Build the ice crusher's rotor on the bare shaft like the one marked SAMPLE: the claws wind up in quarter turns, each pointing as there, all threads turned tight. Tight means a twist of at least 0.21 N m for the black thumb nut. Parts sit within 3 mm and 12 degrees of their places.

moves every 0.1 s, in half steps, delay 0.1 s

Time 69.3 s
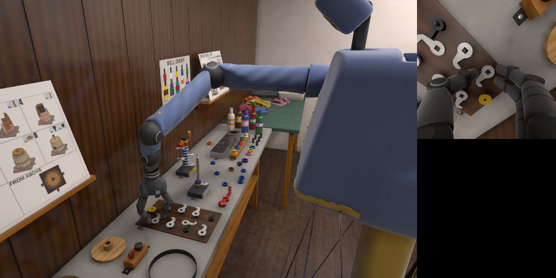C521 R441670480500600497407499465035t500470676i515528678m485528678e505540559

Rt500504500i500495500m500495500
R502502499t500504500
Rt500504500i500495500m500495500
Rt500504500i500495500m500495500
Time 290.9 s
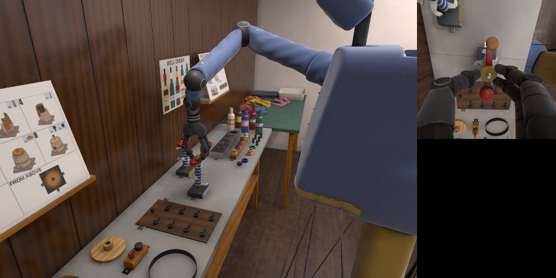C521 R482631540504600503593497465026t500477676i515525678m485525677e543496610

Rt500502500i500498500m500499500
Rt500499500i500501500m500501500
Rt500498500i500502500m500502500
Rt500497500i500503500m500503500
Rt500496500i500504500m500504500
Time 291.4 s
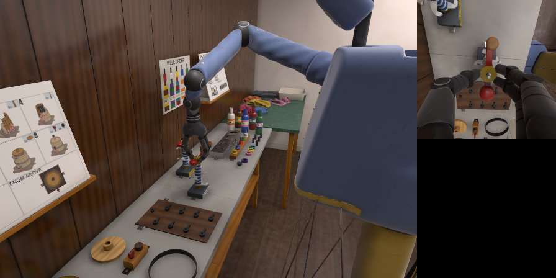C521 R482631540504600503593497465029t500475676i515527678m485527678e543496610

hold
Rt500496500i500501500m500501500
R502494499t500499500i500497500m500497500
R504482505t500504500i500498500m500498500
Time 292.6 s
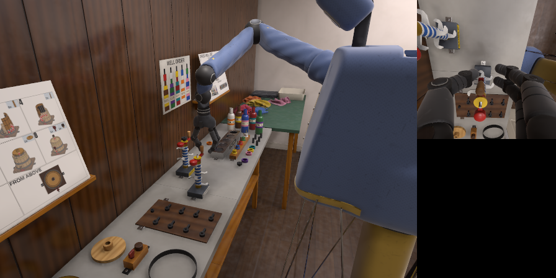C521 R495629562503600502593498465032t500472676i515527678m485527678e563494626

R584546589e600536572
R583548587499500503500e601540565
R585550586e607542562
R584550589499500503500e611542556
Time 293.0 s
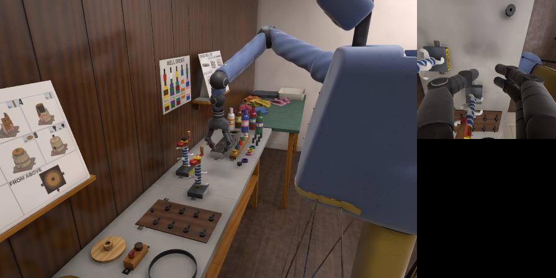C521 R512639581502600501594498465033t500472676i515527678m485527678e583501641

R585550586e612544551
R582552585e612544545
R579552582501500502500e614550539
R566550570e605568535
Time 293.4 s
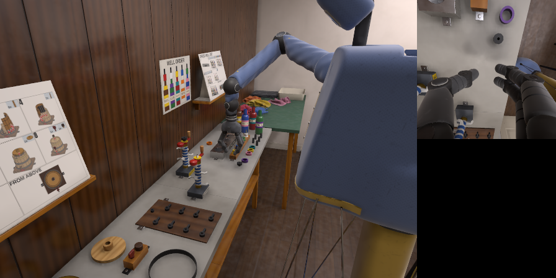C521 R530650600501600500594499465033t500472676i515527678m485527678e607509652

R552546555e591584530
R532542531e561580522
R515534513e532566511
R503518501
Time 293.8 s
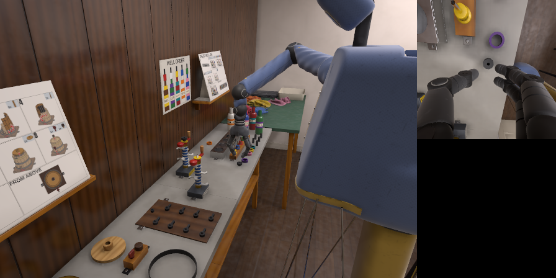C521 R541661613500600500594500465033t500472676i515527678m485527678e625524658

hold
hold
hold
hold
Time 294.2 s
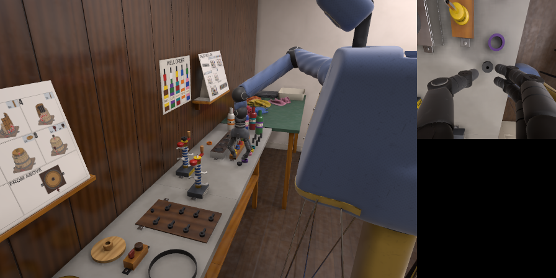C521 R541664613500600500594500465033t500472676i515527678m485527678e626528658

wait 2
R501498497
hold
R501500497
R499514498
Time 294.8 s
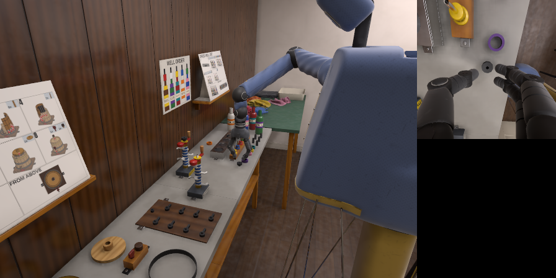C521 R542664613500600500594500465033t500472676i515527678m485527678e626528658

R499532498e502538504
R499538498e507552506
R501534497e509544505
R501524497e498524501
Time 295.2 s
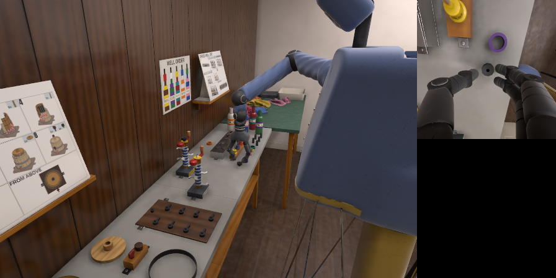C521 R541670613500600500594500465033t500472676i515527678m485527678e626534659

R501520497
R500510496
hold
hold
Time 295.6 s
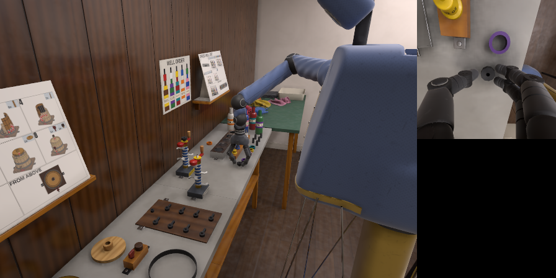C521 R541675613500600500594500465033t500472676i515527678m485527678e625538659

Rt500503500i500497500m500497500
Rt500504500i500495500m500495500
Rt500504500m500495500
Rt500504500i500495500m500495500
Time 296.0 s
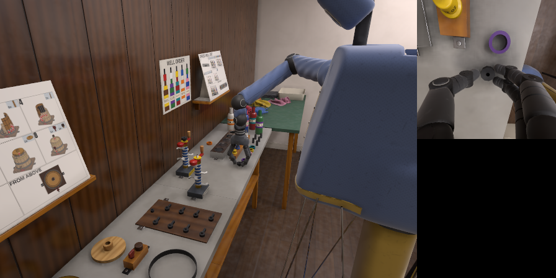C521 R541675613500600500594500465027t500475676i515524678m485524678e625538659

Rt500499500i500499500m500495500
Rt500499500m500495500
Rt500502499i500498499m500499499
Rt500507498i500495499m500498499
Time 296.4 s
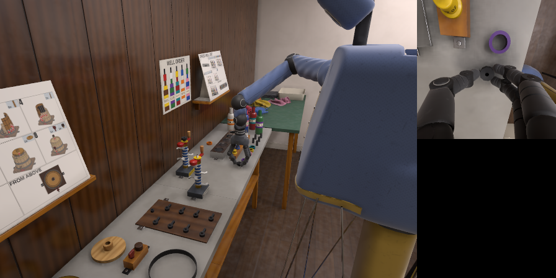C521 R541674613500600500594500465024t500474677i515523678m485520678e625538659

Rt500508498m500499499
Ri500495499m500497499
Ri500494498m500496499
Ri500493498
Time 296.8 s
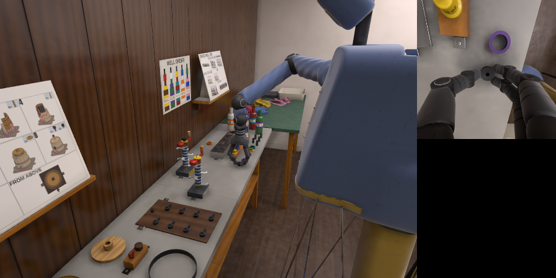C521 R541674613500600500594500465022t500477676i515523678m485520678e625538659

Rt500506498
R501496497
R501488497
R501478497
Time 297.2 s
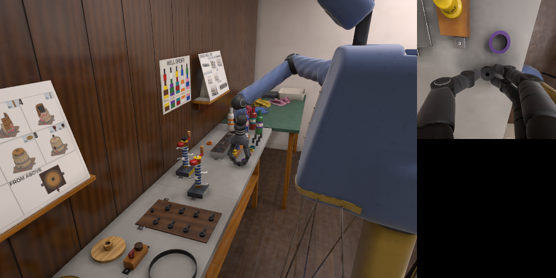C521 R541674613500600500594500465021t500477676i515522678m485520678e625538659

R501460497
R501446493
R502436471500496500500t500507498
R499432443499490498500e482468495
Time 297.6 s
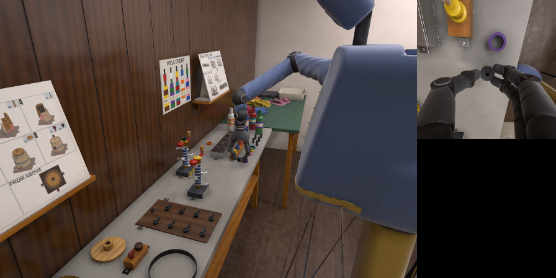C521 R542666612500600500594501465021t500477676i515522678m485520678e627535659

R499432414499482498500t500508498i500492498m500495499e463464493
R501434394500478500500t500509497i500492497m500494498e448464489
R503436384500474500500i500491497
R502440382499470498500
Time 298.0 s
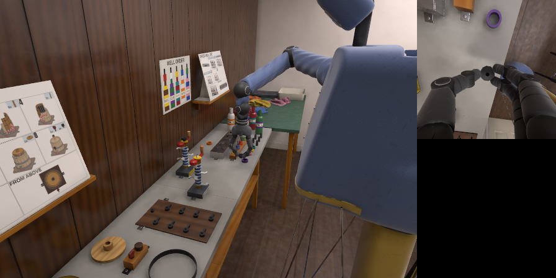C521 R542652594499600500597501477021t500477676i515522678m485520678e621527658

R495442381499466498500e411464476
R484442382499466498500e399456468
R468444389499466498500e393456460
R451446397499466498500e392454454
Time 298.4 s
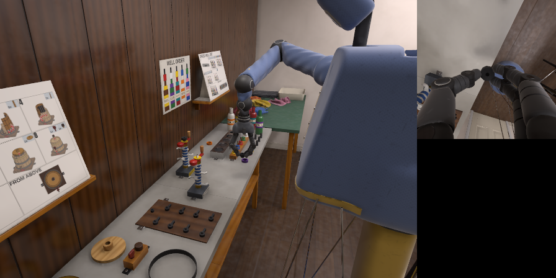C521 R540640570500600501600500501021t500477676i515522678m485520678e601519652

R434450412499466498500e398426444
R421452427497468499500e411424438
R405454439498470501500e422444442
R394458448498470501500e429466447
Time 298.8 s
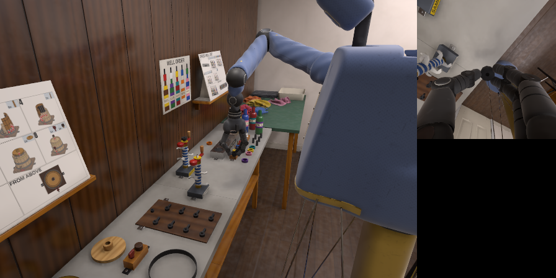C521 R525630553500600500597500525021t500477676i515522678m485520678e578504639

R386460456500472500500
R384462460500474500500
R392466463498478501500
R406470469499484503500
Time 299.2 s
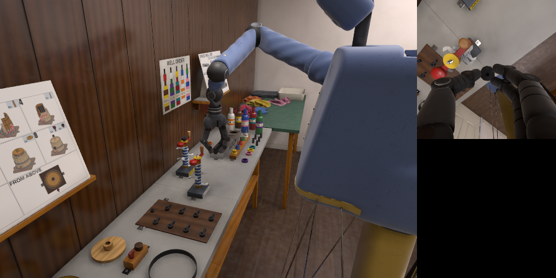C521 R501622544501600500590499544021t500477676i515522678m485520678e561497627

R430476478501492502500
R452482483501496502500
R477490489
hold
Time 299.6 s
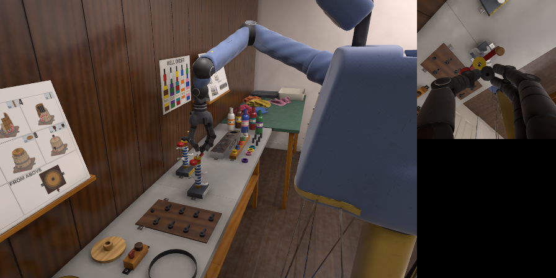C521 R488618540501600500587499549021t500477676i515522678m485520678e552495619

hold
hold
hold
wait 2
R501498497
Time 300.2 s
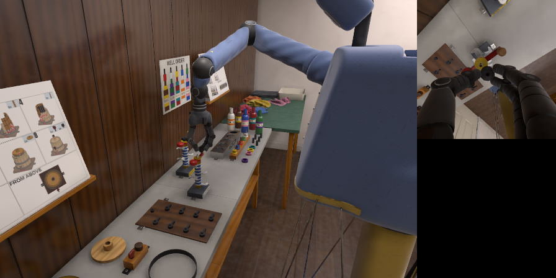C521 R487618540500600500587500549021t500477676i515522678m485520678e552495618

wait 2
R488500494503500501500e488500488
R474504492504500500500e475496476
R473510490504500500500
R483512492504500498500
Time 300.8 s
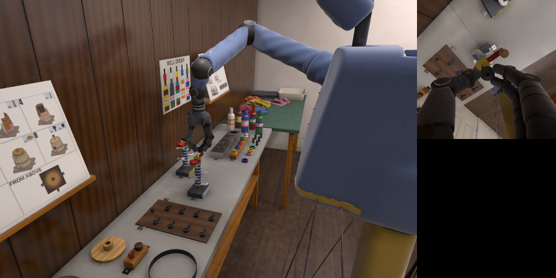C521 R485619540500600501587499549021t500477676i515522678m485520678e550494616

R494512496
R499508498
R502504499
R501502497
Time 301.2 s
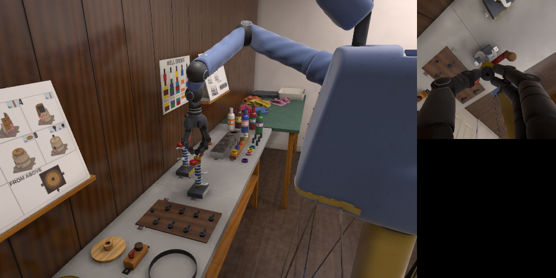C521 R482622539501600503587498549021t500477676i515522678m485520678e547496614

R500502496
R500504496
hold
hold
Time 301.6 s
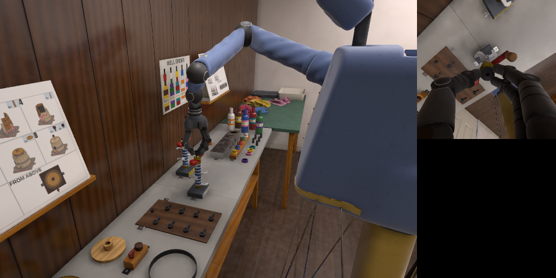C521 R483623539501600503587498549021t500477676i515522678m485520678e546496614

hold
R501500497t500510497i500490497m500494498
R501504497
R501506497t500511496i500489496
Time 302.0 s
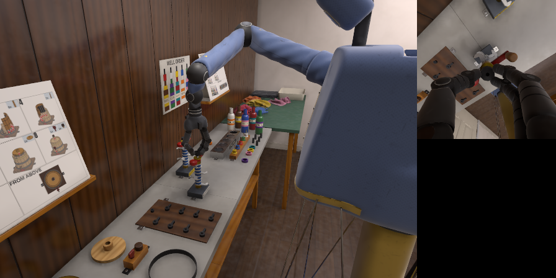C521 R483623539501600503587498549021t500477676i515522678m485520678e546497614

R501506497m500493498
R500504496
R500502496
hold
hold
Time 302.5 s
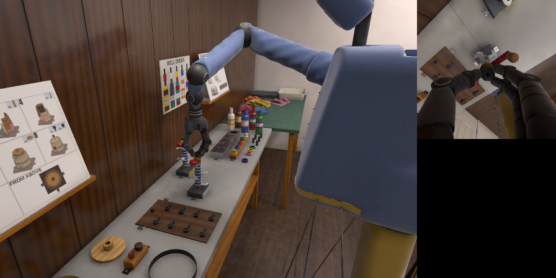C521 R483625539501600503587498549020t500478676i515522678m485520678e546498614

R499500498497542504500
R499498498495582504500
R500498500495602503500e512534525
R499498498498602501500
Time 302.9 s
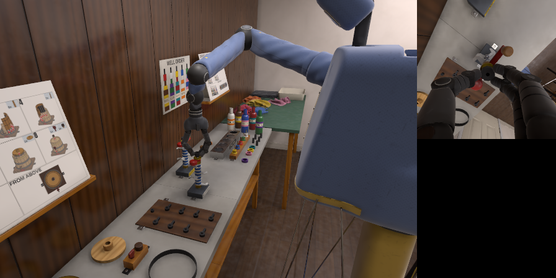C521 R483625539500600501599500514020t500478676i515522678m485520678e547501616

R499498498500604500500
R499498498501604502500e501530511
R501498497501604502500
R501498497501602502500e502524510
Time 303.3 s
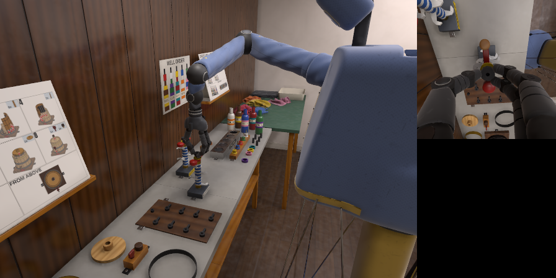C521 R482625540500600500583500444020t500478676i515522678m485520678e548506619

R499500498500602500500
R502498499500602500500
R501498497501602502500e502524510
R501500497501600502500e503492501
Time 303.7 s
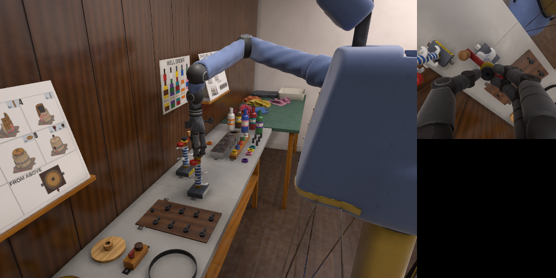C521 R483625540500600500524500403020t500478676i515522678m485519678e548511621

R501498497500596500500e503478496
R501498497500594500500
R501498497500596500500e503516507
R501498497500600500500
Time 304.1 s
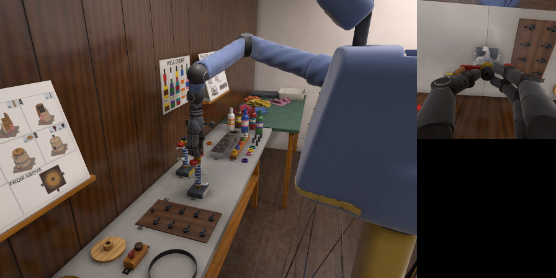C521 R483625540500600500456500410020t500477676i515521678m485519678e548509621

R503498496501598502500e501520506
R503498496501596502500e504484498
R503498496500592500500e503480496
R503498496500594500500
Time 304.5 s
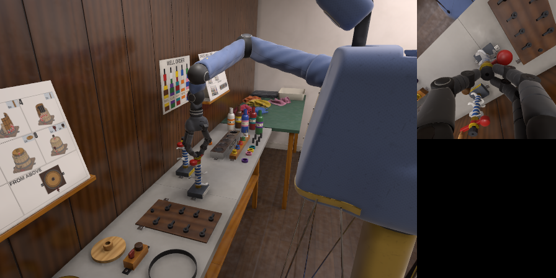C521 R483625540500600500409500459020t500477676i515521678m485519678e548510621

R500498496500596500500e502520510
R500498496500572500500
R501498497500536500500
hold
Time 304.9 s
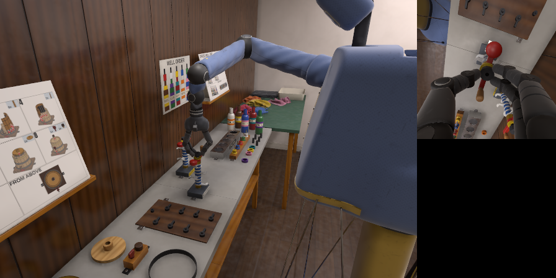C521 R484625540500600500401500515020t500477676i515521677m485519678e548511621

R501498497
Rt500511496i500491497m500495498
Rt500505499i500496499m500497499
Rt500499500i500501500m500501500
Rt500498500i500501500m500502500
Ri500501500
Ri500501500
hold
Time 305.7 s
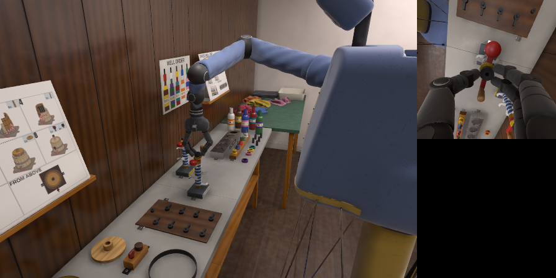C521 R484625540500600500401500517025t500475676i515523678m485521678e548512622

R501496497500474500500
R501492497500436500500
R499488498500408500500e501478493
R499490498500400500500m500501500e503472492
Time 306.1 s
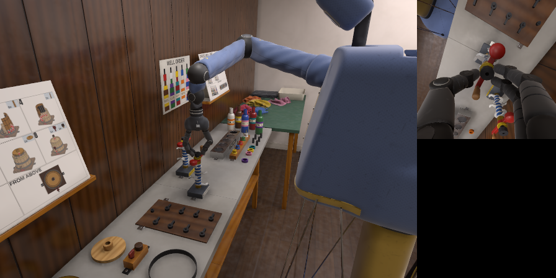C521 R484624540500600500401500487025t500475676i515524678m485521678e549511622

R498490496500400500500m500503500e504472494
R499494498500402500500e502480495
R499496498500400500500
R499496498500400500500
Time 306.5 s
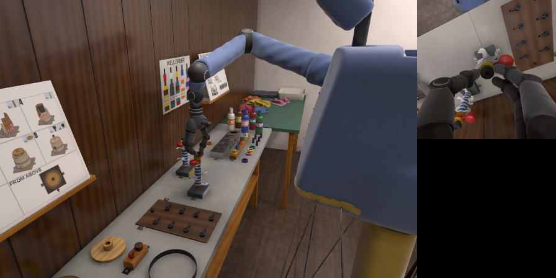C521 R483623540500600500434500425026t500475676i515524678m485523678e549505620

R500496496500400500500e500480491
R500498496500400500500
R498498496500400500500e498476487
R498498496502400499500
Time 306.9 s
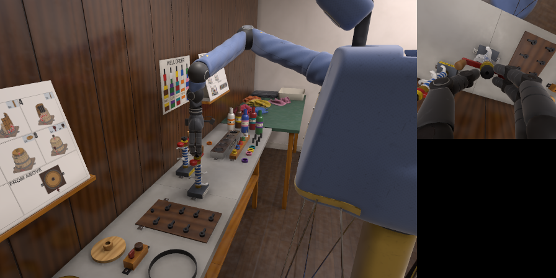C521 R483623540500600500501500400026t500475676i515524678m485524678e549500618

R499496494500400500500
R500498496500400500500e500480491
R501498497500400500500
R500496496500400500500e500476487
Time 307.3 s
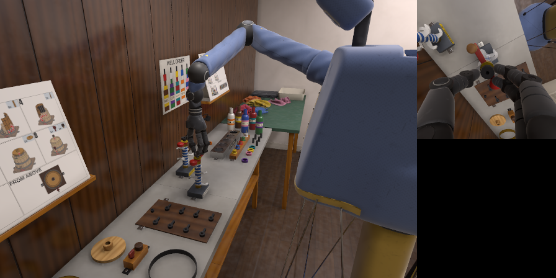C521 R482623540500600500567500426026t500475676i515524678m485524678e549495615

R500496496500400500500
R500496496500400500500e500476487
R502498495500400500500
R502496495500402500500
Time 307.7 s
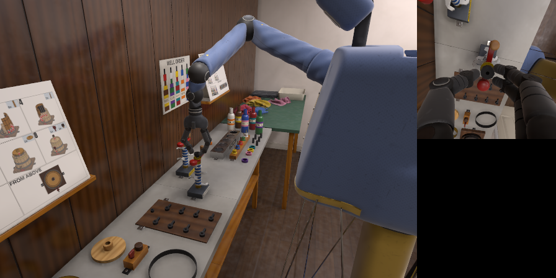C521 R482623540500600500599500489026t500475676i515524678m485524678e549489612

R503498496500400500500e500476487
R503498496500400500500
R502496495500400500500e501474484
R502498495500400500500
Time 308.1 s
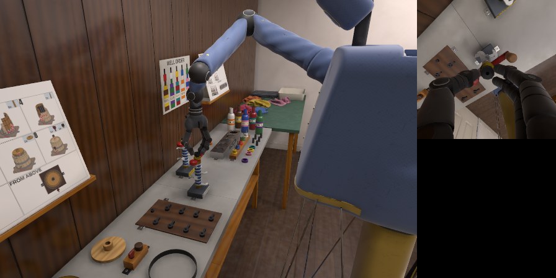C521 R483623539500600500582500557026t500475676i515524678m485524678e549484609

R503498496500400500500e500474482
R503496496500400500500
R504498498500400500500
R503500496499400498500e500478482
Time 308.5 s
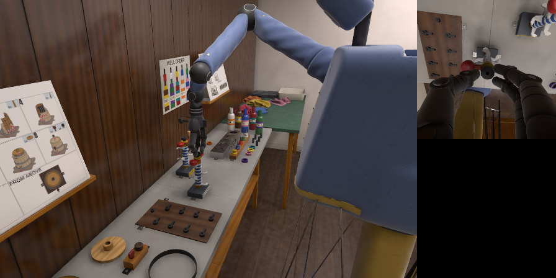C521 R483623539500600500523500597026t500475676i515524678m485524678e549478605

R504502498499402498500
R501504497500400500500
R502506499500400500500e494482478
R502506499500418500500t500505500i500496500m500495500
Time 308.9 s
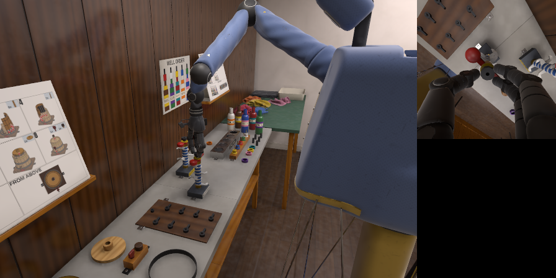C521 R483624539500600500453500588026t500475676i515524678m485524678e549473600

R501502497500456500500
Ri500495500
Rt500502499i500499499m500499499
Rt500506497i500496498m500495498
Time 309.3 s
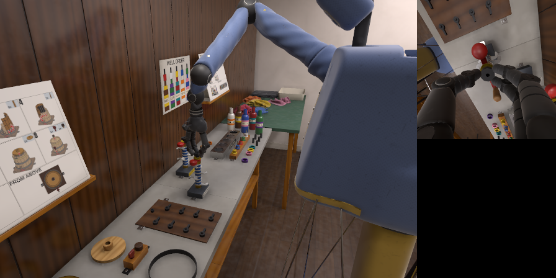C521 R483625539500600500430500571021t500477677i515521678m485521678e548470598

Rt500510496i500493497m500492497
Rt500508497i500495498m500494498
Rt500507498
R501496497500518500500
R501496497500556500500e500516513
R498498496501588502500
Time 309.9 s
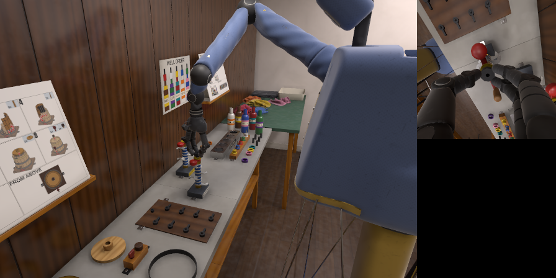C521 R483625539500600500433500575020t500478676i515521677m485521678e548471598

R498498496501600502500t500508497
R498498496500600500500t500509497i500494499m500493498
R499496498500600500500t500510496i500493498e499530521
R499498498502602499500t500511496m500492497
